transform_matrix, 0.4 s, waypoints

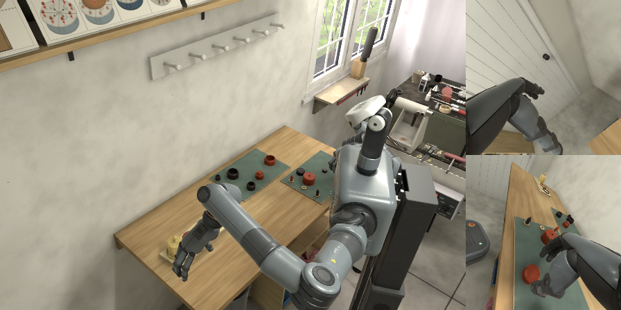R 65 -570 952, 0 0 -100, 90 43 0, 52, tips 16 13 123, 27 81 125, 6 81 125, -13 40 66. L 507 339 1230, 0 -1 -100, -56 -83 1, 96, tips 17 13 122, 29 -106 123, 6 -107 125, -18 -107 121. Camera 237 1042 2169, 18 -78 -60, -97 -24 2
right matrix: -0.432 0.902 0.004 0.065 0.902 0.432 -0.003 -0.570 -0.004 0.002 -1.000 0.952; gripper: 0.052; thumb: 0.016 0.013 0.123; index: 0.027 0.081 0.125; middle: 0.006 0.081 0.125; ring: -0.013 0.040 0.066
left matrix: 0.829 -0.559 0.003 0.507 -0.559 -0.829 -0.008 0.339 0.007 0.005 -1.000 1.230; gripper: 0.096; thumb: 0.017 0.013 0.122; index: 0.029 -0.106 0.123; middle: 0.006 -0.107 0.125; ring: -0.018 -0.107 0.121

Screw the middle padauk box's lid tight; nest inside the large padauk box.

right matrix: -0.432 0.902 0.003 0.067 0.902 0.432 -0.003 -0.568 -0.004 0.001 -1.000 0.910; thumb: 0.016 0.012 0.123; index: 0.026 0.082 0.125; middle: 0.006 0.082 0.125
